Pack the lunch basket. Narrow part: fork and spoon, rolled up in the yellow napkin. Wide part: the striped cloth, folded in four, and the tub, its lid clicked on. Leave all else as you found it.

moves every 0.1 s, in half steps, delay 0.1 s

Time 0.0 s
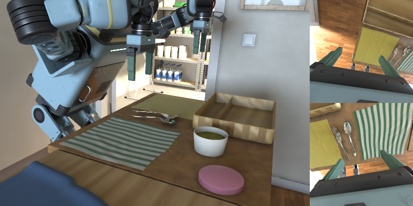C517 R490541456500600499461500408110e426502415 L549527535501600500460500408110e541489610

hold
B499497500
B498490500
B496482500
B495477500
B494476499
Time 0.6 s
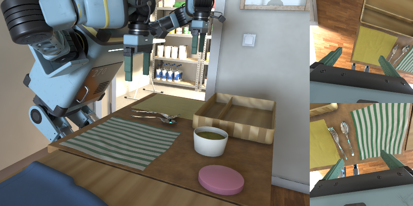C517 R487541451500600499461499408110e424502412 L546527531501600500460500408110e539489607

B495480499
B497489500
hold
hold
hold
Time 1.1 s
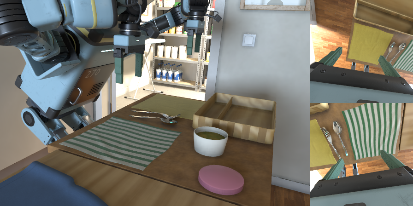C517 R483541445501600499461500408110e418502405 L542527525501600500460500408110e534489600

hold
hold
hold
hold
L468520473500500500460
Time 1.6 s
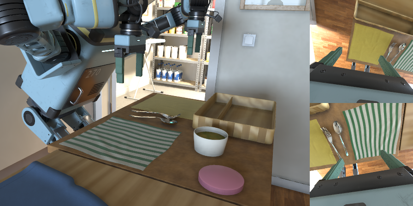C517 R483541446500600499461500408110e419502406 L542527525501600500460500408110e534489600

L437540445500500500460
L422550434500500500460
L424548435500498500465e494504440
L425550438e489502436
L425550438e487506431
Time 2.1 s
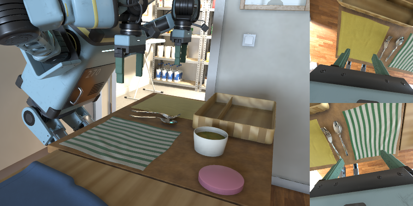C517 R483541446500600499461499408110e419502406 L525538511501600500461500408060e534490589

L424550435e486514428
L426548436499498502500e481514426
L426548436e475514423
L426548436e471516423
L424548435e467522422
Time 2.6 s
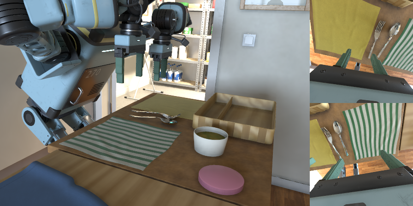C517 R483541446500600499461499408110e419502406 L505551493500600500462500408060e529493569

L430546440e465522427
L456528462
hold
hold
hold
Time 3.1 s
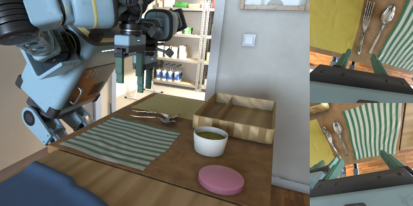C517 R483541446500600499461500408110e419502406 L494559483500600500462500408060e522497554

L500500500
hold
hold
hold
L513532495500498500470
L527564488
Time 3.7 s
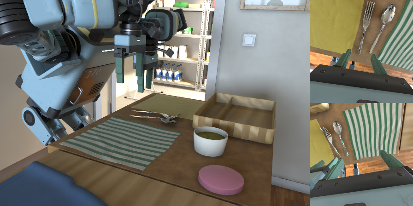C517 R483541446500600499461500408110e419502406 L494559484500600500462500408060e522497555

L530576487
L524568491
L515554496e502522495
L508542497e501518494
L503534497e502518496
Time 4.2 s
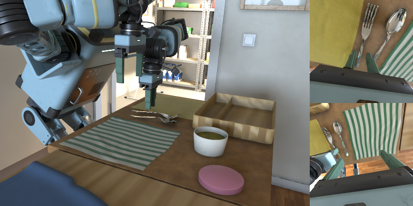C517 R483541446500600499461500408110e419502406 L500576481500600500463500407030e524507553

L503532499e501518494
L500520500
hold
hold
hold
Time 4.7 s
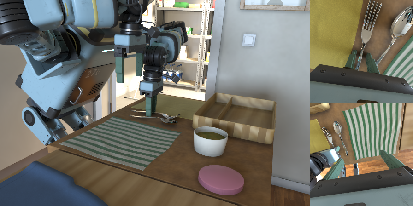C517 R483541446501600499461499408110e419502406 L500581481500600500463500407030e524510552

hold
L500502500
L500498500500500500470
hold
hold
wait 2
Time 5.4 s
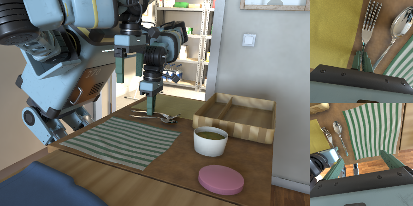C517 R483541446500600499461500408110e419502406 L500581481500600500463500407008e524509552

hold
R500500500500500500460 L502492501
R503504508500500500460 L507462508
R505510513500502500460 L514432513500504500500
R505512518500502500464 L517442516500518500500
R505510518 L517470516500530500500
R508510517 L519490517502536501500e511494520
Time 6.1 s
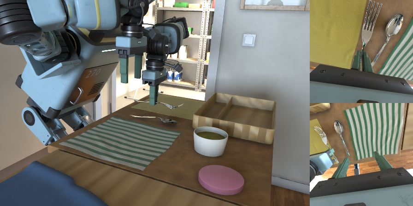C517 R484543448501600499460500408067e420502406 L503571483500600500458500409007e526505556

R508512517 L520496520502536501500
R506512516500502500500 L522498523500536500500
R506510516 L524500524500536500500
R506510516 L526502525500536500500
R506510516500502500500 L524504524500536500500
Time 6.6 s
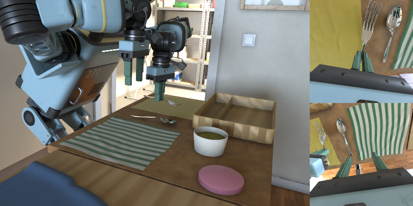C517 R486546452501600499459499409060e424502407 L508569489500600500430500429007e530505562

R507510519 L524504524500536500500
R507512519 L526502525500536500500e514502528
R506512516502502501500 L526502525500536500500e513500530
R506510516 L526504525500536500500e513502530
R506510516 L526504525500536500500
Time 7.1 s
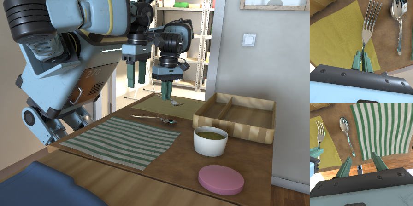C517 R487549457500600500458500409060e428502408 L515570495500600500410500456007e534507569

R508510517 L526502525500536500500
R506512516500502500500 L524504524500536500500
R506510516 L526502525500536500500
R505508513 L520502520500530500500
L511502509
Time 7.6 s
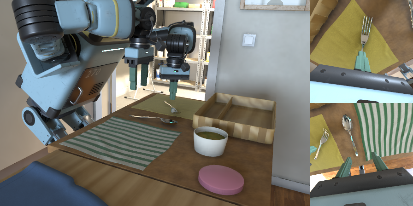C517 R489552461500600500457500410060e432501409 L522571502500600500401500488000e537509577

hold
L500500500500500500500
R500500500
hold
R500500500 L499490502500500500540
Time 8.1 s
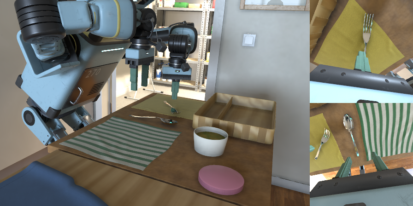C517 R489552462500600500457500410060e433501409 L524571503500600500400500495000e538509579

L500456509500500500540
L501426518500500500540
L500418535500500500540
L497432540500500500531e499462541
L498462528e498474528
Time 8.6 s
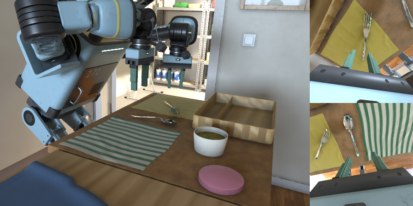C517 R489552462500600500457500410060e433501409 L523559507500600500400500495044e537504583

hold
L500500500
hold
hold
L494538489500490500470
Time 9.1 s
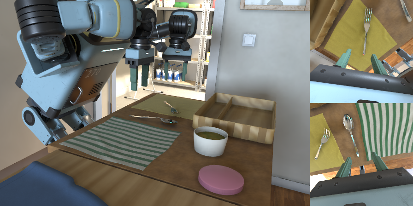C517 R490552462500600500457500410060e433501409 L523554511500600500400500495060e537500587

L487576476500482500500
L482594472500478500500
L485590476500480500500e501540468
L489572486500486500500e500530476
L494552493e500520489
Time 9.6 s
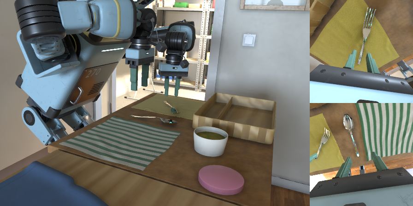C517 R490552462500600500457500410060e433501409 L520571506500600500402500481030e538509580

L497542497
L498536499
L500524500
hold
hold
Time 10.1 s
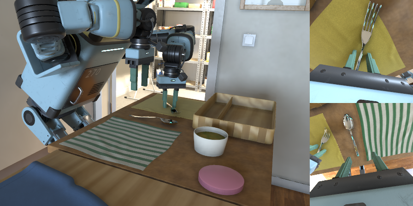C517 R489552462500600500457500410060e433501409 L519581505500600500402500478030e538513578

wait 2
L500502500
L500496500499500502490
L500496500499500502490
L499496502500500500478
hold
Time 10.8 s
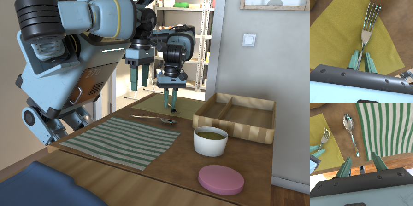C517 R490552462500600500457500410060e433501409 L519581505500600500402500478020e538513578

hold
hold
L502494501
R502502505 L509466504500502500500
R503506508 L518438508500506500500
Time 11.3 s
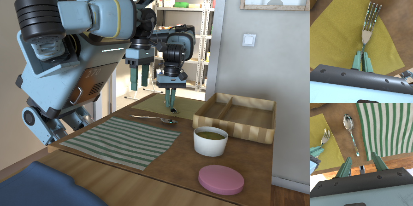C517 R490552462500600500457500410060e433501409 L519580505500600500402500478007e538513579

R504508511 L519448511500518500500
R504508511500502500500 L517476510500528500500
R504506511 L517494510500534500500e502496514
R504506511 L521498512500536500500
R504506511 L522500514500536500500
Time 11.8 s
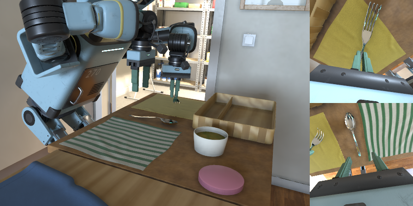C517 R490554465500600500456500410060e436502410 L524571507500600500400500497007e539509583

R504506511 L524502515500534500500
R504508511500502500500 L524506515500534500500
R504508511 L527506514500534500500
R504508511 L527508514500536500500
R504506511 L525506513500534500500
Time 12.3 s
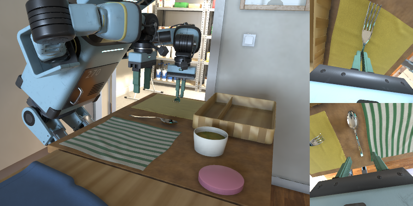C517 R492556468500600500455500411060e439502411 L530571511500600500404500529007e540511588

L516504509500520500500e501498512
hold
hold
hold
hold
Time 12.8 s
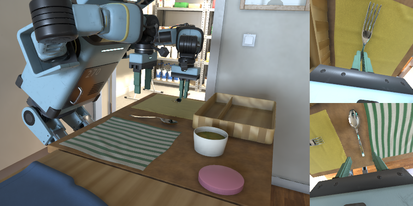C517 R492556469500600500455500411060e440502412 L534572513500600500410500544007e540512590

R505518498500500500470 L500514500
R511534494 L497530501
R517544492 L497540501500498500500
R517542492 L500534500500498500510
R514542493500498500500e507514499 L502522501500498500508
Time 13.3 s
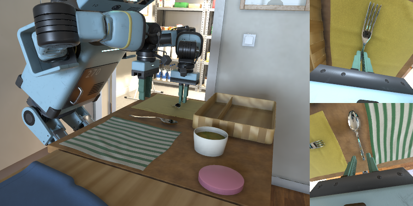C517 R495564468500600500455500411030e442505411 L534579513500600500410500543007e541515589

R514542493
R511542494
R509538495 L500496500
R506530496 L500480500
R503522497 L501460503500500500520
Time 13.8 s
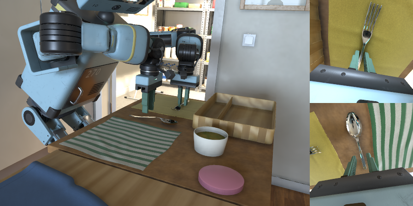C517 R498574466500600500456500410030e444509411 L534580513500600500410500543015e541516589

R503518499 L520444514
R503518499 L542440528e497466531
R503518499 L567456541
R500520500 L582480552
R500520500 L591492556
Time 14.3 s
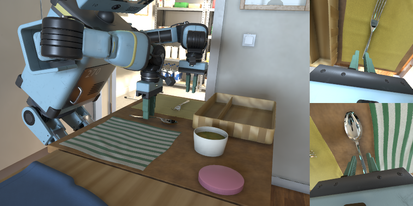C517 R498579466500600500456500410030e445512411 L544567520500600500410500543022e541510596

R500516500 L585494554
R500510500 L552496535
L517498512
hold
hold
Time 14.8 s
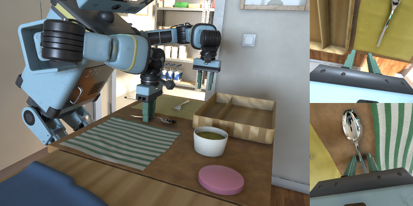C517 R499582466500600500456500410030e445514411 L558566529500600500410500543035e541512604

hold
R499502502
R500498500502500501470
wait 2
R499500502
hold
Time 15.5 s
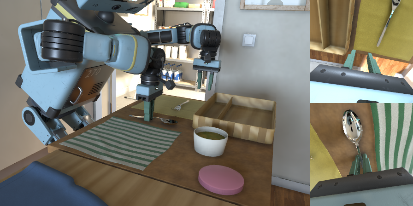C517 R499581466500600500456500410008e445514411 L558566529500600500410500543035e541512604

hold
R501494503
R505462509500498500500
R512430517500494500500e511458514
R514440522498480499500e519464517
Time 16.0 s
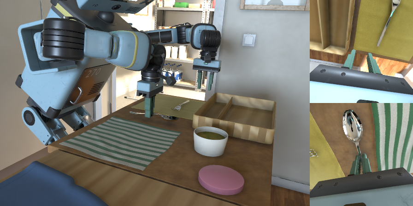C517 R499576467500600501457501410008e446512411 L558566529500600500410500543035e541512604

R513470524500468500500e523484517
R514490526500464500500
R518494528500464500500
R520500533500462500500
R521502536501462498500
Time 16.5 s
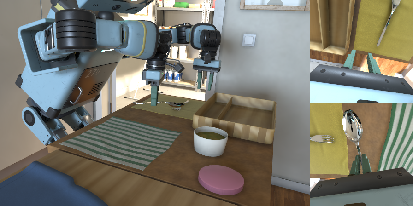C517 R503570474500600500485500401008e452507416 L558566529500600500410500543035e541512604

R520504538501462498500
R521504536500462500500
R523502537500462500500e535496529
R521502536501462498500
R521502536501462498500
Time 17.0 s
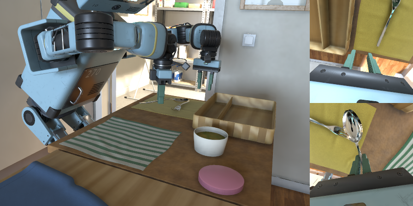C517 R509571484500600500521500402008e461508423 L558566529500600500410500543035e541512604

R521504536500462500500
R521504536500462500500
R521502536501464498500
R521502536501464498500
R521504536500462500500
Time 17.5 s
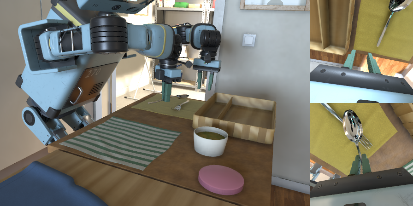C517 R515571494500600500553500415008e469510430 L558566529500600500410500543035e541512604

R521504536500462500500e528502535
R521502536500462500500e525498533
R521502536501462498500 Le499496502
R521504536501462498500
R521502536501462498500
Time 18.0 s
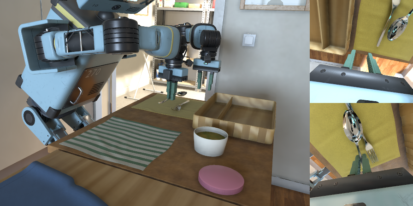C517 R521572504500600500580500440008e477511439 L558566529500600500410500543035e541511604

R519502535500466500500
R512500521500478500500
hold
R500500500
hold
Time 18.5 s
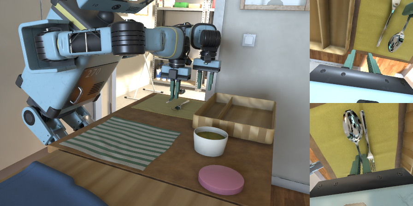C517 R524573509500600500590500457008e481512445 L558566529500600500410500543035e541511604

hold
hold
R500516500
R501532498
R501538498
R501534498500502500510
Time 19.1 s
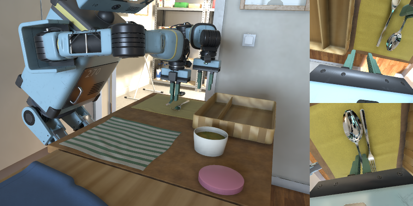C517 R524576509500600500590500457008e481514445 L558566529500600500410500543035e541511604

R500522500500500500507
R497508501500500500500
hold
R497496501
R500482500
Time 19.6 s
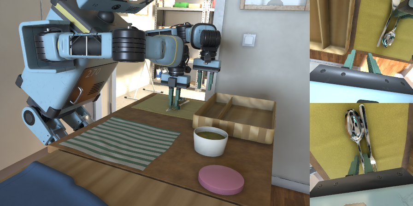C517 R524581509500600500590500456015e481517445 L558566529500600500410500543035e541511604

R502466496500500500521
R508452482e491466491
R515446461e484466482
R523466434
R530494415
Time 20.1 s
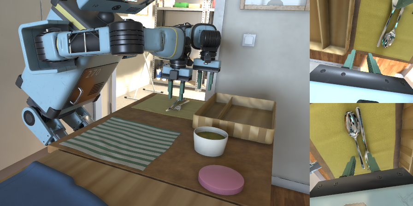C517 R525571505500600500590500456036e479511443 L558566529500600500410500543035e541511604

R534512406
R533514407 L501506498
R527522425 L503532493
R522530442 L503558488500502500500
R513534466e495510491 L502560490e502524490
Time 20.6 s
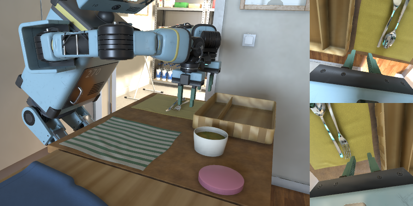C517 R533573483500600501590501456036e473515433 L558569529500600500410500543035e541513603

R505532485 L502546495
R502530496 L501536498
R500530500 L500534500
R500520500 L500520500
hold
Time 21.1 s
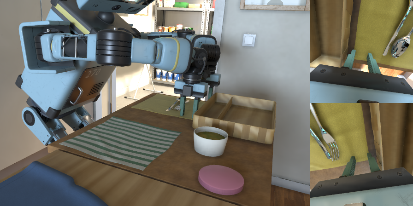C517 R535581478500600500590500456035e473518432 L559581527500600500410500544035e542518602

hold
hold
hold
R494506504500500500490 L494506504499500502490
R489502506500500500490 L489504506499500502490
R486502507499500502490 L486504507502500501490
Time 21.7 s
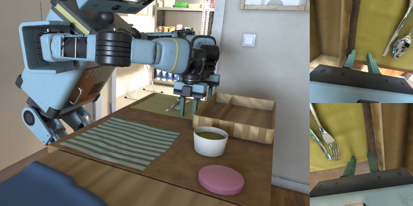C517 R534581478501600500590500457027e473518432 L558581527500600499410501543027e542518602

R489502506499500502490 L486504507502500501490
R489502506500500500490 L488504508499500502490
R487502505500500500492 L488504508499500502492
R491502505502500501493 L491504505502500501493
hold
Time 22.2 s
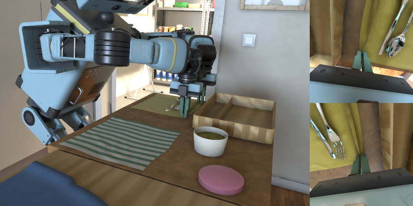C517 R531581480500600500590500457003e472518431 L555581529500600499410501543004e542518605

R500502500500500500495 L500504500500500500495
hold
hold
R497498501 L497500501
R489480506 L489482506
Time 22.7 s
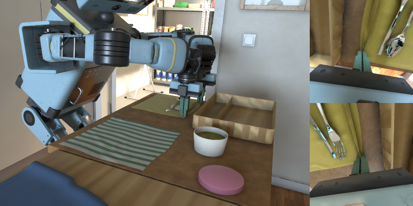C517 R531581480500600500590500457002e472518431 L555581529501600500410501543002e542518605

R478462510 L477462512e496472518
R471456515498500495500 L471454515497500497500
R468464516495500491500 L468464516496500489500
R467480516490500482500e482470487 L468480516491500481500
R467492516486500474500 L466494517488500473500
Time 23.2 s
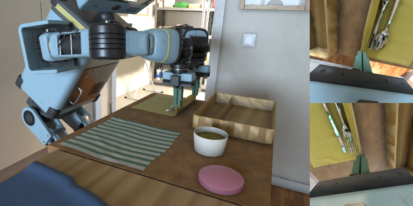C517 R524573483506600497590494457002e469514429 L548573532506600497410507543002e541513610

R467502516485500469500 L467502516485500469500
R469508515485500469500 L469506515485500469500
R470510513485500469500 L472508514485500469500
R472510514485500469500 L472510514485500469500
R472512514487500475500 L472514514487500475500
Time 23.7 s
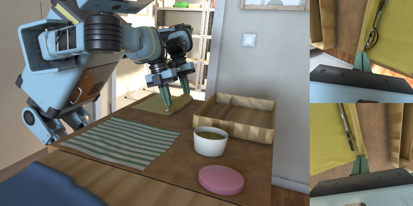C517 R516574487534593484584463459002e466509427 L540574536534593484417538540002e539512619

R472514514490500478514 L472516514489500480514
R481510509 L481510509494500489500
R492504503497500497500 L492502503
R497500501 L497500501
R495500502501500503500 L494500504503500503500
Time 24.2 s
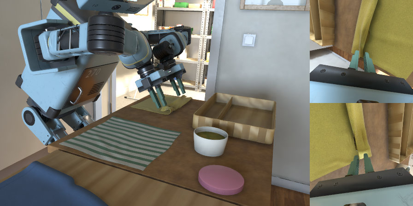C517 R511576489545586478578450462016e468510428 L535576539545586478422550537016e539514621

R482498510507500514500e496492498 L481498509507500514500e500496500
R467496516512500527519e492490494 L469496515513500525519e499484502
R458490520516500533500e492494494 L461490519516500532500e497478503
R455486521516500533500e491496491 L455486521516500533500e497480503
R452486524516500533500 L450484523516500533500
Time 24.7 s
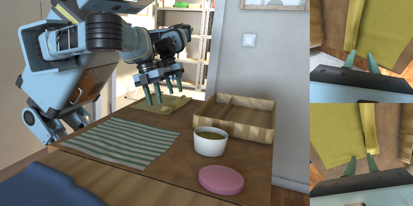C517 R504575493528595487586469459035e467508428 L528574542528595487414531541035e539512621

R446488526516500533500 L445488525516500533500
R440500530516500532500 L440500530515500531500
R440514530514500526500 L440514530514500528500
R458526520508500517500 L458526520508500517500
R481532509 L481534509
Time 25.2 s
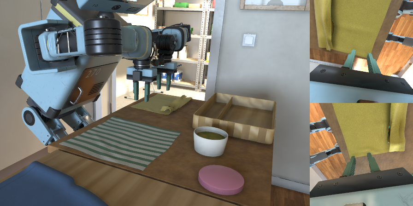C517 R489575500501600500590499457035e466511426 L513575549501600499410501543035e539511622

R495536502e505516502 L495536502
R498534499e504512502 L498532499e502512495
R500520500 L500520500
hold
hold
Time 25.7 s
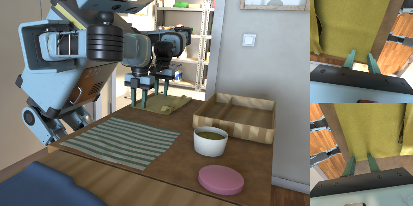C517 R488581501500600500590500457035e467515427 L512581550501600500410501543035e539515621

hold
R505504498500500500490 L505504498502500501490
R511502496500500500490 L511504496502500501490
R514502493502500501490 L514504493499500502490
R514502493502500501490 L514504493499500502490
R512502492500500500490 L514504493500500500490
